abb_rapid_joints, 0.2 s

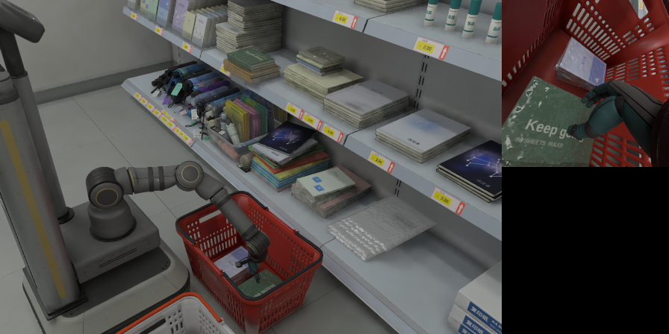R joints 15 87 -45 67 -95 -65 28, 438 -277 125, -1 -29 -96, 38 88 -27, 46, tips 13 10 105, 18 69 105, 3 69 105. Torso joints 10. Base. Camera -277 -1179 1378, 51 66 -56, 79 -61 0
MoveAbsJ [15.4,87.2,-44.9,66.6,-95.4,-65.4,28.2], vmax, fine, tool0;
g_MoveTo 46.2;
Set_thumb [12.8,10.0,104.6];
Set_index [17.8,68.6,105.5];
Set_middle [3.4,69.0,105.1];
Set_torso [9.8];
Set_base [0.0,0.0,0.0];

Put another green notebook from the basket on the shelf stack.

MoveAbsJ [10.1,88.2,-47.5,64.4,-104.2,-70.6,22.0], vmax, fine, tool0;
g_MoveTo 46.1;
Set_thumb [13.5,9.5,104.5];
Set_index [17.8,68.6,105.4];
Set_middle [3.4,68.8,105.1];
